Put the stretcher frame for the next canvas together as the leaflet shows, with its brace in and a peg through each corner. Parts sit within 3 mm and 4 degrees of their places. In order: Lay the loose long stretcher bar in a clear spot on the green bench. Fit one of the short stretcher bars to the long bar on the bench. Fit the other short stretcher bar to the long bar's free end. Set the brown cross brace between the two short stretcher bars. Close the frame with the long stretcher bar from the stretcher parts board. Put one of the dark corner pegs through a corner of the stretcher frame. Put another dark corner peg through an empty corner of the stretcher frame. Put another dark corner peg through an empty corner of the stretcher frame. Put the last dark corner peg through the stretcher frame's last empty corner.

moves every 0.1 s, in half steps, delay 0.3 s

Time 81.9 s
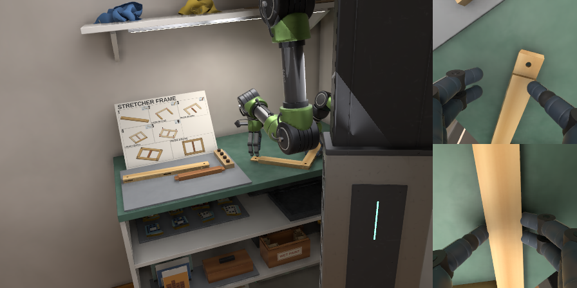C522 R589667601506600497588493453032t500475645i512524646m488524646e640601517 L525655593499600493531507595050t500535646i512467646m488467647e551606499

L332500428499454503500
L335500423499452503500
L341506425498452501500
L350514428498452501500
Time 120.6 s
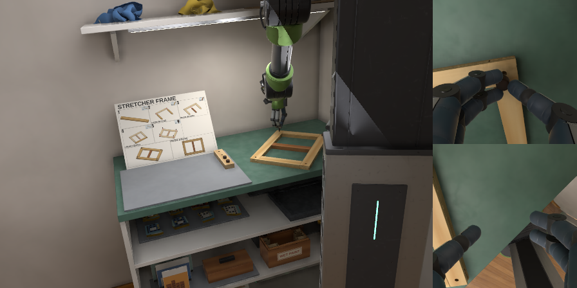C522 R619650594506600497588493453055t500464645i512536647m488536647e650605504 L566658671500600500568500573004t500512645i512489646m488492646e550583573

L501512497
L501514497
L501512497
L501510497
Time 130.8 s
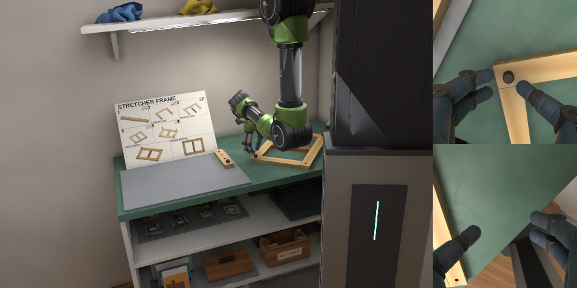C522 R619650594506600497588493453055t500464645i512536647m488536647e650605505 L526657600500600500569500572025t500522645i512479646m488479646e548606508

L381500446500510500500
L409504456
L445502474
L473502484498502501500
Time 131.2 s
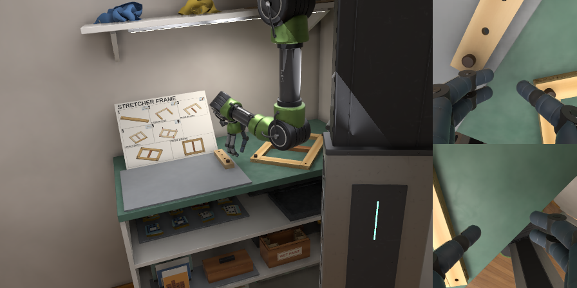C522 R618650594506600497588493453055t500464645i512536647m488536647e650605505 L507655592500600501573499569026t500522645i512479646m488479646e547607511

hold
L498498497
hold
hold
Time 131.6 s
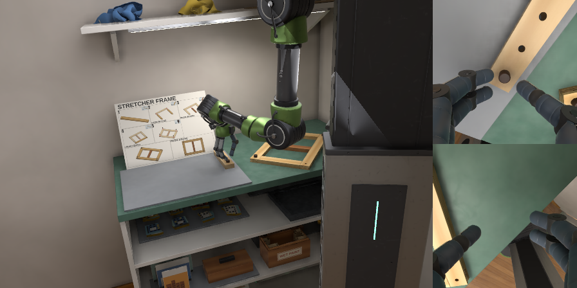C522 R618650594506600497588493453055t500464645i512536647m488536647e650605505 L498656588501600501574499567026t500522645i512479646m488479646e545607514

L501516497t500496500i500504500m500504500
L501530497
L502530499500502500500i500504500m500504500
L503520501t500496500i500504500m500504500
L504508502t500496500i500504500m500504500
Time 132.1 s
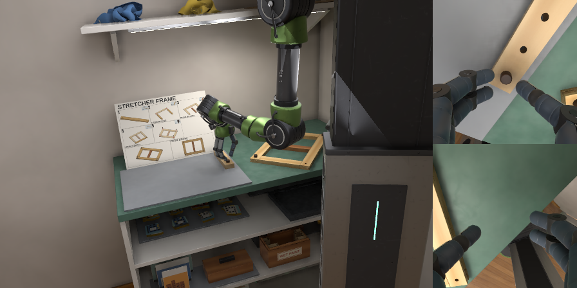C522 R618650594506600497588493453055t500464645i512536647m488536647e650605505 L498657588500600500575500567022t500520645i512481646m488481646e544606514

L506502501t500496500i500504500m500504500
L506500501t500496500i500504500m500504500
Lt500496500i500504500m500504500
Lt500499500i500501500m500501500
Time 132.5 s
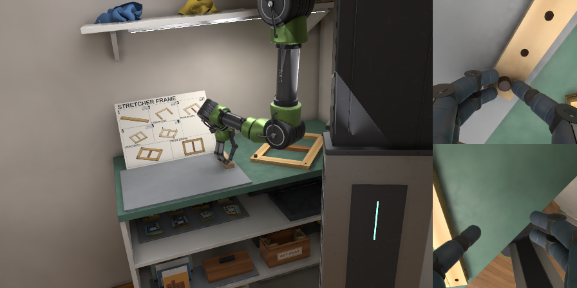C522 R618650594506600497588493453055t500464645i512536647m488536647e650605505 L498660588500600500575500566013t500516645i512485646m488485646e544606514

Lt500497499i500502499m500503499
Lt500496498i500503498m500504498
Lt500494498i500504499m500505498
Li500504499
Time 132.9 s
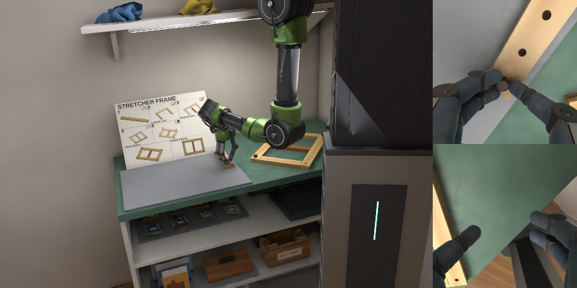C522 R618650594506600497588493453055t500464645i512536647m488536647e650605505 L499661588500600500575500566008t500513645i512488646m488488647e544606514

hold
L502496499
L502488499t500495498i500505499m500505499
L502476499
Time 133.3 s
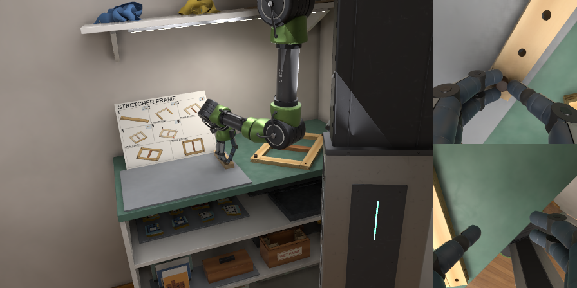C522 R618650594506600497588493453055t500464645i512536647m488536647e650605505 L499661589500600500575500566005t500511645i512489646m488489646e544606514

L501458497
L503446498
L524452501500504500500
L553466504500510500500
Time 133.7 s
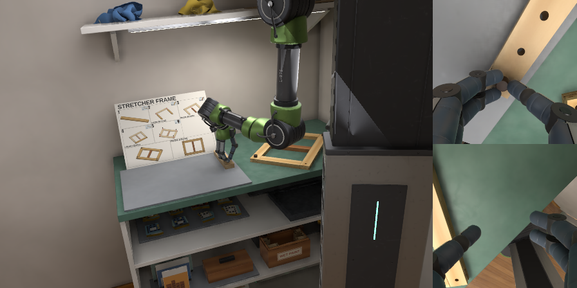C522 R618650594506600497588493453055t500464645i512536647m488536647e650605505 L499659589500600500575500566005t500511645i512489647m488489646e544606514

L599482509500518500500
L637490513500522500500
L670494511500522500500
L684496504500518500500i500505498m500505498
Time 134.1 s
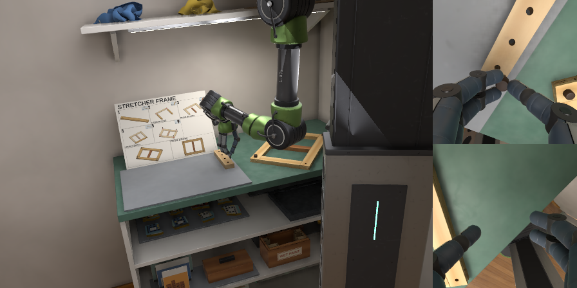C522 R618650594506600497588493453055t500464645i512536647m488536647e650605505 L503652589500600500577500564005t500511645i512489647m488489646e545607513

L691498493t500494498
L690500481502502499500t500493497i500506497
L687500461501492497500m500506497
L683500448501482497500
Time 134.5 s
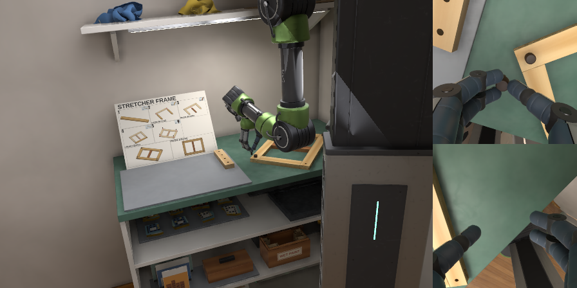C522 R619650594506600496588493453055t500464645i512536647m488536647e650605505 L528651591499600499583501555005t500511645i512490647m488489646e550606506

L672508431501472497500
L658518423503466498500
L625530428503468498500
L590534441502474496500
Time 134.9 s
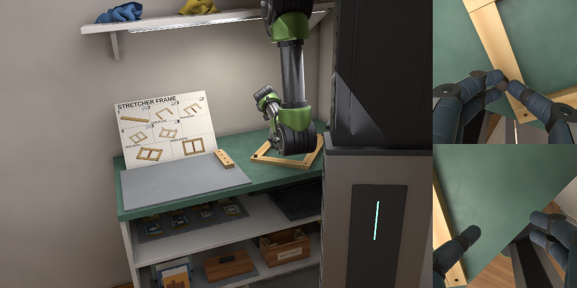C522 R619650594506600497588493453055t500464645i512536647m488536647e650605505 L556652586499600499581502559004t500511645i512490646m488490646e549604492

L553528463502484496500
hold
L511508491
L504502495
